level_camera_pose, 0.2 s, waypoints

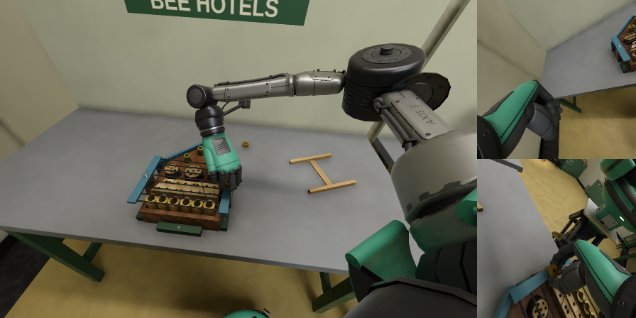R -9 399 325, -1 100 0, 48 1 -88, 19, tips 13 26 124, 24 61 126, 6 59 125, -10 40 62, -21 39 56. L -471 239 80, 0 100 0, 32 0 -95, 0, tips 22 -44 80, 17 -48 125, 6 -43 74, -10 -41 66, -22 -39 60. Base. Head -28 39. Camera 511, 3 69 72, 100 -5 0
R498600331499600500548501412019t500500500i500500500m500500500r500500500l500500500 L382560270500600500532500405000t500500500i500500500m500500500r500500500l500500500 B500500500 E500500

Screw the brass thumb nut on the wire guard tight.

R498599331499600501496500400003t504520495i498487496m499491496r500500497l500500499 Lm500500501l500500501
